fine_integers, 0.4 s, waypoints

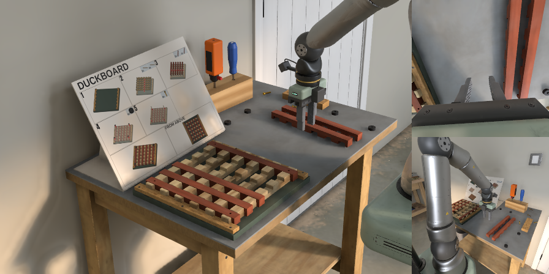R 399 17 71, 0 0 -100, -8 -100 0, 36. Base. Camera -463 1446 897, 58 -67 -46, -77 -64 -4
39925,1729,7137,-31358,1204,-45,3607,0,0,0

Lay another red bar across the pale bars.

38199,-5601,6158,-31396,1708,23,3607,1,2,0
